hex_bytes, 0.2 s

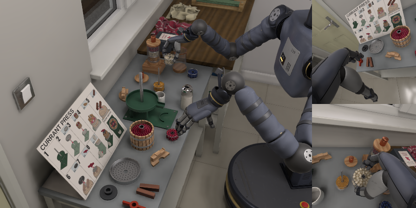R 53 956 1458, -28 93 -24, -65 0 76, 49, tips 15 14 124, 24 77 125, 6 78 125, -10 42 56, -22 42 51. L 125 860 871, 0 100 0, 100 0 8, 96, tips 15 12 123, 21 -106 124, 4 -106 125, -12 -107 122, -28 -104 102. Camera 1129, -1 65 76, 100 2 0

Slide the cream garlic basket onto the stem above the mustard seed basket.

89582B8547E97FC842A4C800800800800800800800800800800800800800800800801800800800800800000800800800800800800800800800800800800800800800
